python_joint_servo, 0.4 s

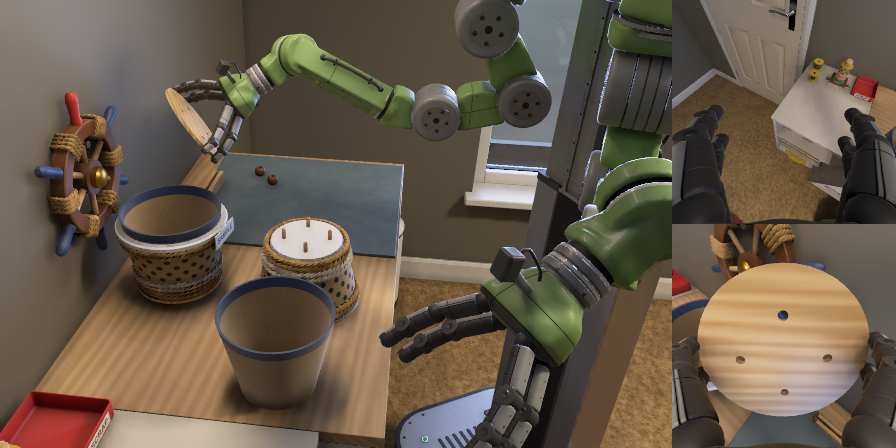R joints 29 -33 96 53 41 -72 64, 616 -398 1107, 85 -11 -52, 9 -93 35, 126, tips 19 -90 135, 18 91 136, -18 91 136, -18 -91 135. L joints 44 -9 85 58 69 -111 96, 560 470 1176, 79 0 -62, 0 -100 0, 126, tips 18 74 147, 18 -74 147, -18 -74 147, -18 74 147. Torso joints 732. Base. Camera 811 809 1613, -33 -78 -53, -92 38 2
right.servo_j([0.498, -0.569, 1.675, 0.928, 0.714, -1.255, 1.121])
right.gripper.move(0.126)
right.move_thumb(0.019, -0.090, 0.135)
right.move_index(0.018, 0.091, 0.136)
right.move_middle(-0.018, 0.091, 0.136)
right.move_ring(-0.018, -0.091, 0.135)
left.servo_j([0.771, -0.160, 1.488, 1.007, 1.207, -1.934, 1.673])
left.gripper.move(0.126)
left.move_thumb(0.018, 0.074, 0.147)
left.move_index(0.018, -0.074, 0.147)
left.move_middle(-0.018, -0.074, 0.147)
left.move_ring(-0.018, 0.074, 0.147)
torso.move(0.732)
base.move(0.000, 0.000, 0.000)

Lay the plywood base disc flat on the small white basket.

right.servo_j([0.266, -0.516, 1.688, 0.975, 0.671, -1.618, 1.313])
right.move_thumb(0.019, -0.085, 0.138)
right.move_index(0.018, 0.081, 0.141)
right.move_middle(-0.018, 0.080, 0.142)
right.move_ring(-0.018, -0.080, 0.141)
left.servo_j([0.772, -0.160, 1.489, 1.007, 1.210, -1.934, 1.673])
